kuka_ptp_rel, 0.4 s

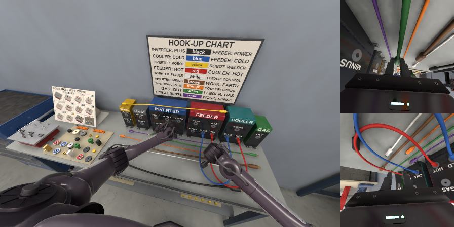R joints 32 31 -61 104 2 -99 94, 532 -161 1017, 50 -45 -74, 68 74 1, 29. L joints 40 18 -55 57 22 -100 107, 589 308 941, 2 71 -70, -99 -8 -10, 16. Torso joints 888. Base. Camera 138 26 1607, 71 24 -66, 32 -95 0

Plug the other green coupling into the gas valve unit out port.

R: PTP_REL {A1 1.92, A2 -4.74, A3 0.32, A4 -5.54, A5 3.33, A6 -3.98, A7 4.51}
L: PTP_REL {A1 3.62, A2 18.05, A3 -15.22, A4 21.34, A5 4.03, A6 -3.86, A7 5.79}
L: GRIP(0.0)
